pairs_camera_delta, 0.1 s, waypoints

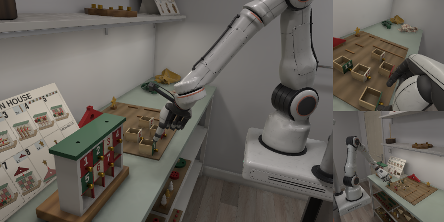R -29 87 1008, -43 81 40, 20 -35 91, 33, tips 22 28 177, 22 104 178, 9 62 105, -14 57 94, -30 55 84. Base. Camera 1427, 7 -92 -38

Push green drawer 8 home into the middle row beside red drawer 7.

position x=+0 y=+6 z=+6 rotation rx=+0.7 ry=+0.4 rz=+0.4 grip=-1 thumb thumb_x=+0 thumb_y=+1 thumb_z=-1 index index_x=+0 index_y=-1 index_z=+0 middle middle_x=+0 middle_y=+0 middle_z=+0 ring ring_x=+0 ring_y=+1 ring_z=-1 little little_x=+0 little_y=+0 little_z=+0 | base forward=+0 left=+0 turn_left=+0.0
